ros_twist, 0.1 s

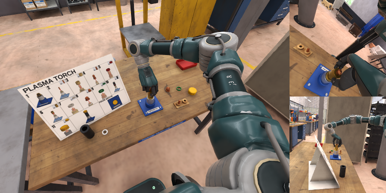R 504 -236 140, -1 -1 -100, -100 -2 1, 28, tips 16 24 124, 25 66 126, 7 67 125, -10 43 56, -22 42 51. Base. Head -24 53. Camera 123 -34 658, 55 -24 -80, -40 -92 0

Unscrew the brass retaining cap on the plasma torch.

twist: {linear: {x: -0.001, y: 0.002, z: -0.004}, angular: {x: -0.04, y: 0.00, z: -1.43}}
gripper: {position: 0.031}
thumb: {thumb_x: 0.001, thumb_y: -0.013, thumb_z: 0.001}
index: {index_x: 0.000, index_y: 0.013, index_z: 0.001}
middle: {middle_x: 0.000, middle_y: 0.010, middle_z: 0.001}
ring: {ring_x: 0.000, ring_y: 0.000, ring_z: 0.000}
little: {little_x: 0.000, little_y: 0.000, little_z: 0.000}
cmd_vel: {linear: {x: 0.000, y: 0.000}, angular: {z: 0.00}}
head: {pan: 0.00, tilt: 0.00}
